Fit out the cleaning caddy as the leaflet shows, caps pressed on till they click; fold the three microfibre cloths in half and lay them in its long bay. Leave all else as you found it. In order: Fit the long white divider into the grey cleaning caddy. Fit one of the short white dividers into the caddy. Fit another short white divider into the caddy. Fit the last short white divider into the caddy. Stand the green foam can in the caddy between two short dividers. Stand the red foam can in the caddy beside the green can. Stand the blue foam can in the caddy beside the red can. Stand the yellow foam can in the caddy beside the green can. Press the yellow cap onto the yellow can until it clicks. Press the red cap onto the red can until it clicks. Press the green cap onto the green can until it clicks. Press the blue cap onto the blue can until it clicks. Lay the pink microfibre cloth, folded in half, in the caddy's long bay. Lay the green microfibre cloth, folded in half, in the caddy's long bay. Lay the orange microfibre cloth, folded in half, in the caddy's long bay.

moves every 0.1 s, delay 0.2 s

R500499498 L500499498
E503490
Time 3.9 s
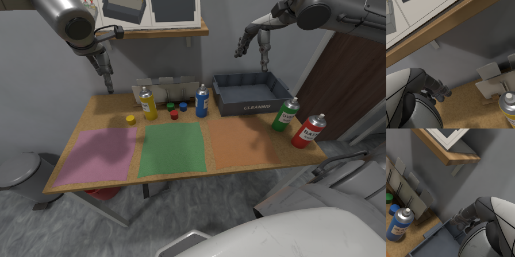C549 R547557376500600500456500590104t509490633i525612635m507613635r489613631e631530307 L429570368500600500544500410104t509510633i525388635m506387635r489387631e384504278 E474548

E510465
L499499499 E520432
E528403
E533388
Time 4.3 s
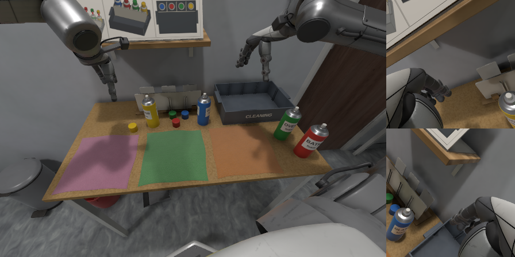C538 R554561371500600500461500592104t509490633i525612635m507613635r489613631e635534297 L437573369500600500539500408104t509510633i525388635m506387635r489387631e387508282 E477538

E532391
E525413
E515447
hold
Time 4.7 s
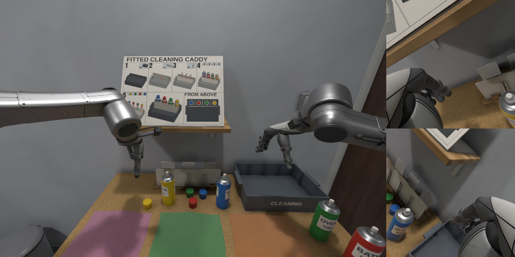C513 R573572360500600500474500597104t509490633i525612635m507613635r489613631e643545276 L456584374500600500526500403104t509510633i525388635m506387635r489387631e395519294 E484513

hold
hold
hold
hold
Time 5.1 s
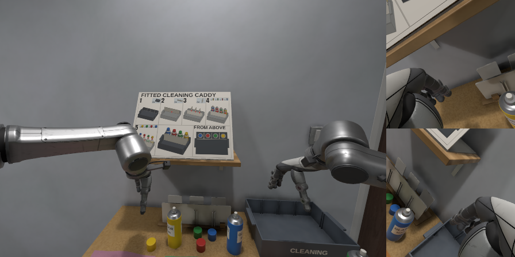C510 R575573359500600500475500597104t509490633i525612635m507613635r489613631e644546274 L458586374500600500524500403104t509510633i525388635m506387635r489387631e396520296 E485510

hold
E498502
E480514
E451534
E417557
E389575
E375584
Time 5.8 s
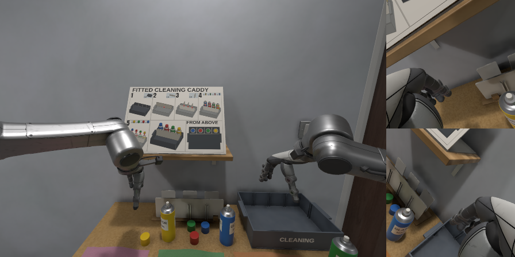C517 R551570370500600500459500591104t509490633i525612635m507613635r489613631e633543298 L434583366500600500541500409104t509510633i525388635m506387635r489387631e386517277 E475517

E378583
E397570
E430548
hold
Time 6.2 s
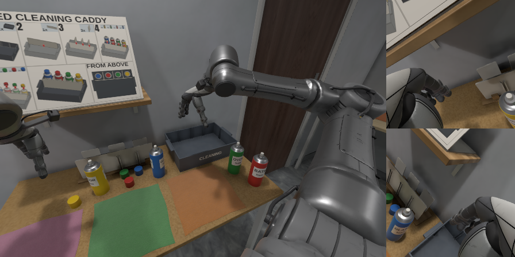C535 R480563380500600500422500563104t509490633i525612635m507613635r489613631e586535353 L377575323500600500578500437104t509510633i525388635m506387635r489387631e374510222 E448535

hold
hold
hold
hold
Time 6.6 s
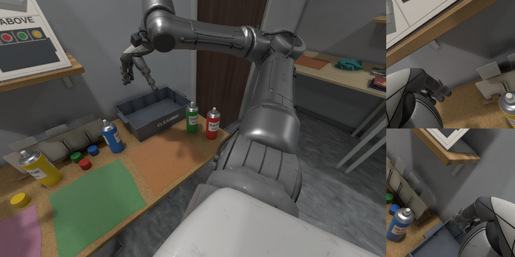C542 R452560375500600500412500548104t509490633i525612635m507613635r489613631e561532368 L362572300500600500588500452104t509510633i525388635m506387635r489387631e377507201 E438542

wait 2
L500499498
L500499496 B500499499
L499499493 B501498498
L498499492500499500500 B501496497
L496499490 B501495495
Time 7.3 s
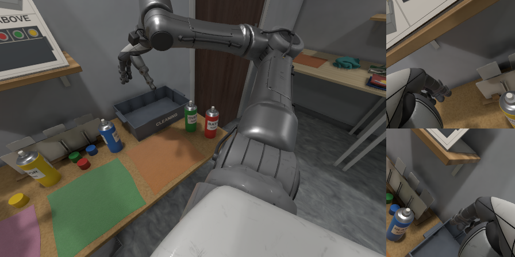C542 R452560375500600500412500548104t509490633i525612635m507613635r489613631e561532368 L361572299500600500588500452104t509510633i525388635m506387635r489387631e377507200 E438542

L496499488500499500500 B501494494
L496499485 B501493494
L495500482500498500500 B502492493
L494499481 B502492492
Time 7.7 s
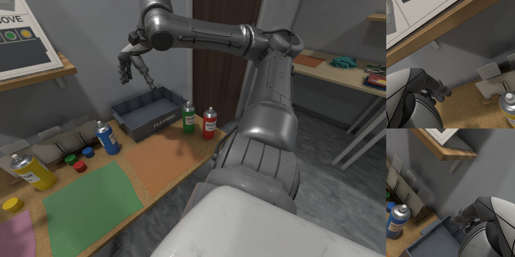C542 R452560375500600500412500548104t509490633i525612635m507613635r489613631e561533368 L360572295500600500589500454104t509510633i525388635m506387635r489387631e377507196 E438542

L493499480500498500500 B502491491
L493499477500498500500 B502489490
L494499475500498500500 B503488489
L493499474500497500500 B503488488
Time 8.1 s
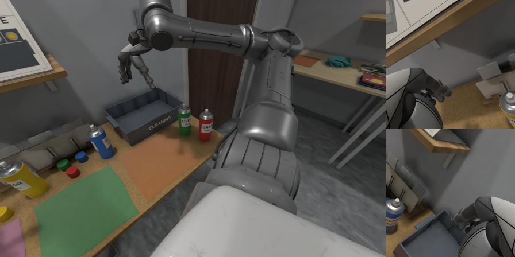C542 R452560375500600500412500548104t509490633i525612635m507613635r489613631e562533369 L357572287500600500590500456104t509510633i525388635m506387635r489387631e376506189 E438542

L491500473 B503487487
L491500471499498500500 B503486487
L492499469499497500500 B503486487
L493499469500497500500 B503485486
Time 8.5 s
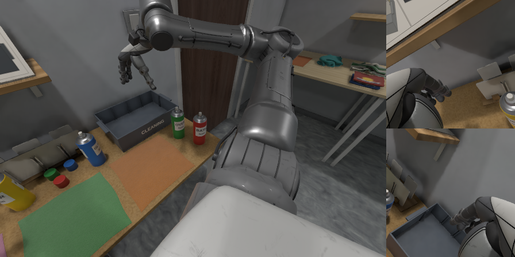C542 R452560375500600500412500548104t509490633i525612635m507613635r489613631e562533369 L353572276500600500591500459104t509510633i525388635m506387635r489387631e375507178 E438542

L492499467500497500500 B503484485
L492499467500497499500e505499473 B503484485
L492499466500497499500 B503484485
L492499465500497500500 B503484485
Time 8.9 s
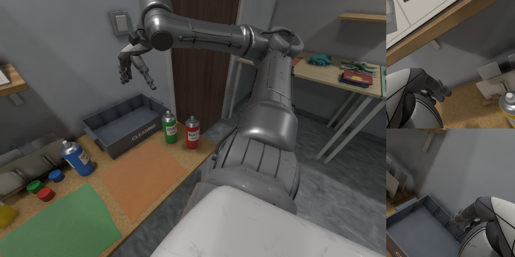C542 R452560375500600500412500548104t509490633i525612635m507613635r489613631e562533369 L349572262500600500593500463104t509510633i525388635m506387635r489387631e377507166 E438542

L493499464500497500500 B504484484
L493499464499496500500 B504484484
L493500465499496500500 B503483484
L494500465500497500500 B503483485
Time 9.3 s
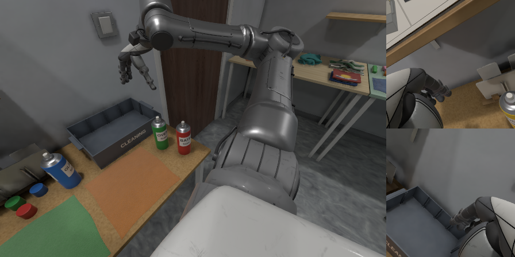C542 R452560375500600500412500548104t509490633i525612635m507613635r489613631e561533369 L345572246500600500595500469104t509510633i525388635m506387635r489387631e380507151 E438542

L496499465500497500500 B504484485
L495499466500497500500 B504484484
L495499466500497499500 B503484485
L496499467499497499500 B503484486
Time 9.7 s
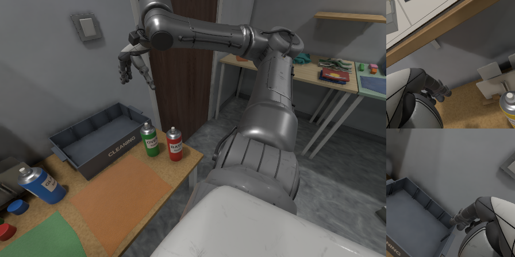C542 R452560375500600500412500548104t509490633i525612635m507613635r489613631e562533369 L342572233500600501596500473104t509510633i525388635m506387635r489387631e385509140 E438542

L497499468499497500500e513501479 B503485486
L497500469500497500500e514501480 B503486486
L497499470 B503486487
L498499471500498500500 B503487488
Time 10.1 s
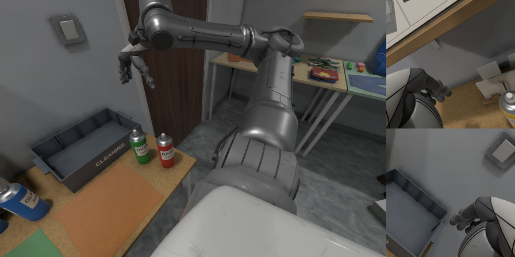C542 R452560375500600500412500548104t509490633i525612635m507613635r489613631e562533369 L340572219500600500597500477104t509510633i525388635m506387635r489387631e391511129 E438542

L498499474500497500500 B503488488
L498500475 B503488489
L499500477500498500500 B502489490
L500499479500498500500 B502490491
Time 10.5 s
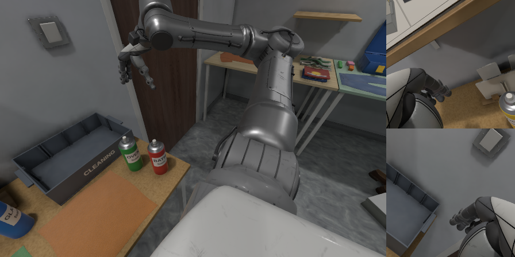C542 R452560375500600500412500548104t509490633i525612635m507613635r489613631e561532369 L339572206500600501598500480104t509510633i525388635m506387635r489387631e398513120 E438542

L500499481500498500500 B502491491
L500499483 B502492492
L500499485499499500500 B501494494
L500499487 B501495495
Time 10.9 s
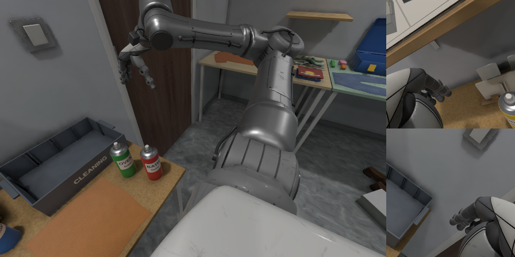C542 R452560375500600500412500548104t509490633i525612635m507613635r489613631e561532369 L338572198500600501599500483104t509510633i525388635m506387635r489387631e402514115 E438542

L500500489500499500500 B501495495
L500500492 B501496496
L501499495500499500500
L501499497 B500499499
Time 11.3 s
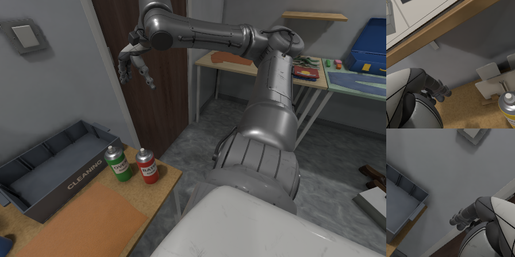C542 R452560375500600500412500548104t509490633i525612635m507613635r489613631e561532369 L338572193500600500599500484104t509510633i525388635m506387635r489387631e405515112 E438542

hold
hold
hold
E502500
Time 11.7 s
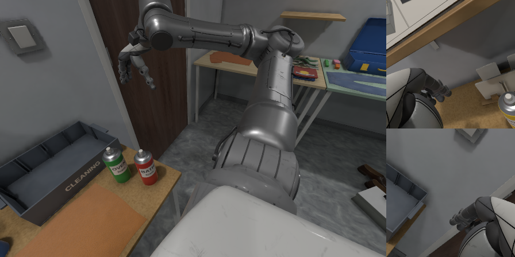C542 R452560375500600500412500548104t509490633i525612635m507613635r489613631e561532369 L338572192500600500599500485104t509510633i525388635m506387635r489387631e405515112 E438542

E517499
E544497
E577495
E608493
E630491
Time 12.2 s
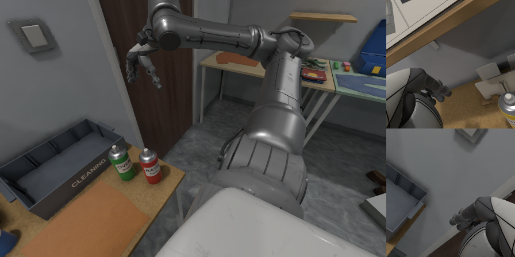C542 R468560379500600500418500557104t509490633i525612635m507613635r489613631e575532361 L335572210500600500597500475104t509510633i525388635m506387635r489387631e393515122 E444542

E641491
E638491
E623492
E596494
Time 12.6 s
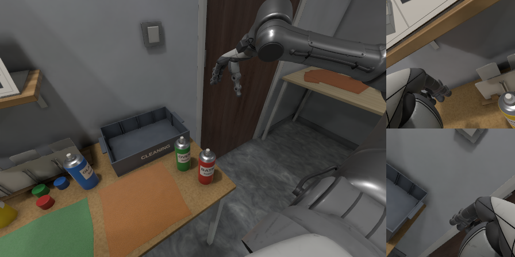C539 R563561368500600500467500594104t509490633i525612635m507613635r489613631e639533290 L356573309500600500563500422104t509510633i525388635m506387635r489387631e351516204 E480539

E561496
hold
hold
hold
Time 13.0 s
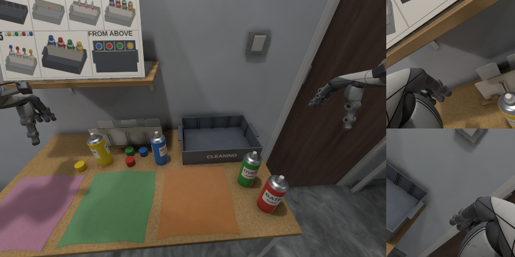C538 R606561339500600500500500600104t509490633i525612635m507613635r489613631e652534240 L391573351500600500534500406104t509510633i525388635m506387635r489387631e352516254 E499538

hold
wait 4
R500501501501501502500
R499503504501502504500e501505503
R498505507501504506500e502509505
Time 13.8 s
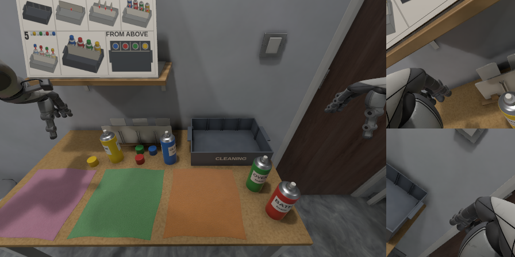C538 R607561337500600500501500600104t509490633i525612635m507613635r489613631e652534238 L392574353500600500533500405104t509510633i525388635m506387635r489387631e352516256 E500538

R496506510502505508500e502514508
R493508514503506509500e502517511
R489510518503506511500e501521517
R484511521503505513500e501525519
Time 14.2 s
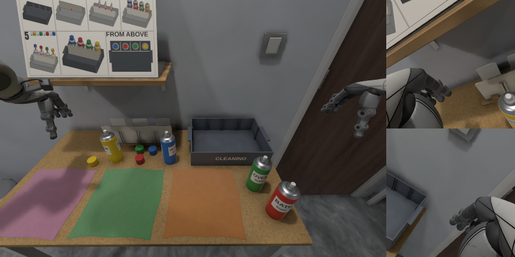C538 R605564342489599503508498600104t509490633i525612635m507613635r489613631e653540241 L392573353500600500533500405104t509510633i525388635m506387635r489387631e352516256 E500538

R477513524503505514500
R469513527502505515500e496527532
R460511530502504515500e493524537
R451510531502502515500e489522542
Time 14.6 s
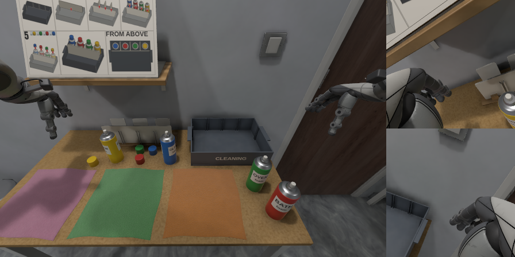C538 R594570354468594508517498598104t509490633i525612635m507613635r489613631e652551252 L392573353500600500533500406104t509510633i525388635m506387635r489387631e352516256 E500538

R443508530501501515500e485519546
R434505527501500513500e481512549
R428504524500498511500e477507551
R423502519500497510500e471501554
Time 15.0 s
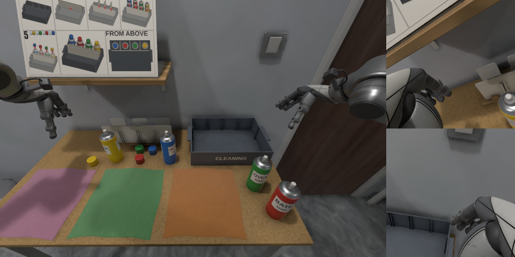C538 R569574368449586509519501598104t509490633i525612635m507613635r489613631e646557272 L392574353500600500533500406104t509510633i525388635m506387635r489387631e352516256 E500538

R421499514500496508500e470494550
R421498508501496506500e465488550
R424498502501495504500e464484545
R428499497501495502500e463480541
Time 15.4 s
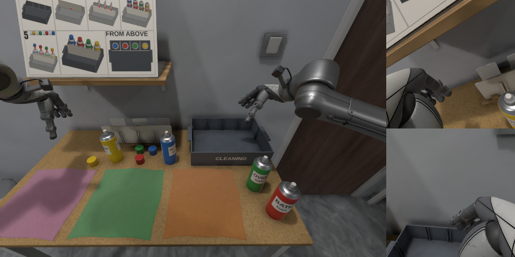C538 R539574374440580505514504599104t509490633i525612635m507613635r489613631e633554295 L392573352500600500533500406104t509510633i525388635m506387635r489387631e352517255 E500538

R435500494501495501500e463475535
R443501491501496500500e465474529
R452502490502496499500e466476524
R461502490502496498500e469477519
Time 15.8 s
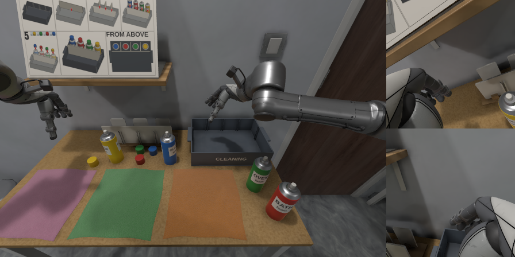C538 R509575374439579501506504600104t509490633i525612635m507613635r489613631e617544310 L392574352500600500533499406104t509510633i525388635m506387635r489387631e352517255 E500538

R469502491502497498500e475479514
R476502492502498498500e478483511
R484502494501499498500e482487508
R490501495501499499500e488492505
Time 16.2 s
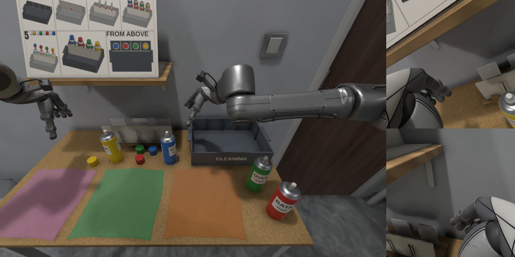C538 R493576370441581500502501600104t509490633i525612635m507613635r489613631e606534317 L392574352500600500533500406104t509510633i525388635m506387635r489387631e352516255 E500538

hold
R500499498
hold
hold
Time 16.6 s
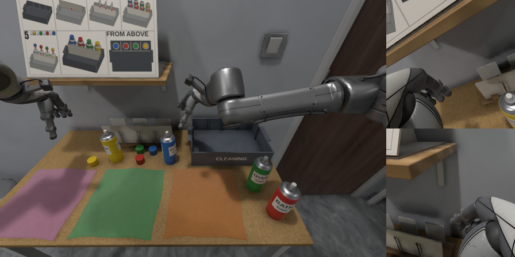C538 R489577369443582501501500600104t509490633i525612635m507613635r489613631e604532318 L393574352500600500533500406104t509510633i525388635m506387635r489387631e352516255 E500538

hold
hold
hold
R502498498
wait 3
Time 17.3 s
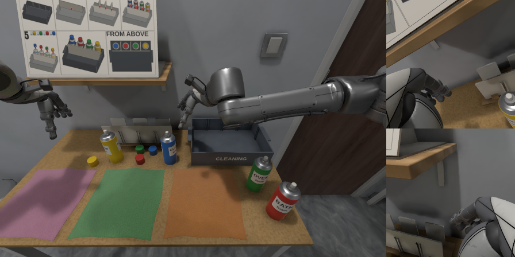C538 R489577369442582501501500600104t509490633i525612635m507613635r489613631e604532318 L392574352500600500533500405104t509510633i525388635m506387635r489387631e352516255 E500538

R498501502t500501500r500498500
R495503505t500507502i500496501m500498500r500494500
R492506508500500501500t500501500i500499500m500499500r500499500
R490507510500500502500t501503500i500496500m500495500r500498500
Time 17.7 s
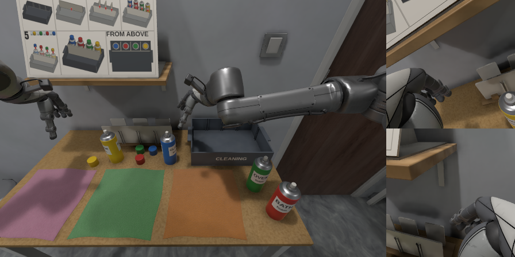C538 R487577370442582500500500600104t509492634i525611635m507612635r489611631e603533319 L392574352500600500533500406104t509510633i525388635m506387635r489387631e352516255 E500538

R488509511500500503500t501503500i500496500m500495500r500496500
R488510513500500503500t501506500i500493500m500494500r500493500
R486510514500500503500t501507500i500492500m500493500r500492500
R486510515t501509500i500491500m500491500
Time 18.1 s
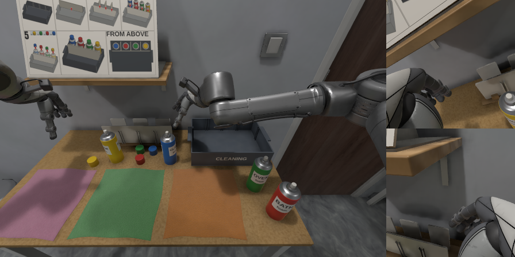C538 R481582376439580500500501600090t510498634i525604636m506606635r489604631e598538322 L393574352500600500533500405104t509510633i525388635m506387635r489387631e352516255 E500538

R486510515501501503500t502510500i500490500m500490500r500493500e482512508
R485510514t502510500i500495500m500489500r500492500e485512507
R485510512501500502500t502510500i500496500m500489500r500490500
R485511510500500502500t501504500i500495500m500495500r500490500
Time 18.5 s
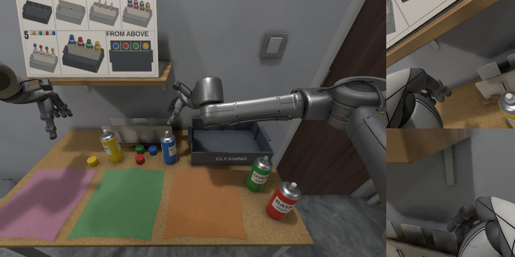C538 R474587383437578500500500600067t512510634i525594636m506593635r489595631e591543326 L393573352500600500533500405104t509510633i525388635m506387635r489387631e352516255 E500538

R485512508t501503500i500491500m500495500r500490500
R483513506t501504500i500489500m500494500r500495500
R483512506t501508500i500490500m500495500r500495500
R483512505t502510500i500495500m500495500r500495500
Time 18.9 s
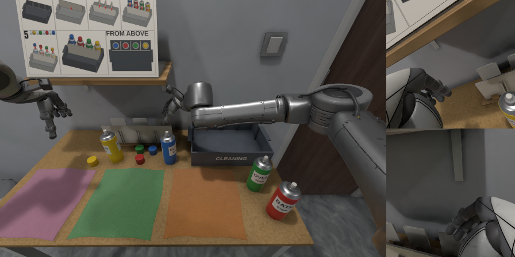C538 R467592387436577499500501600055t513514634i525585636m506587635r489585631e583548328 L393573352500600500533500406104t509510633i525388635m506387635r489387631e352516255 E500538

R485511504t501508500i500495500m500495500r500495500
R488509503t500503500i500495500m500495500r500495500
R491507502t500503500i500495500m500495500r500495500e489505501
R494504502t500503500m500495500r500496500
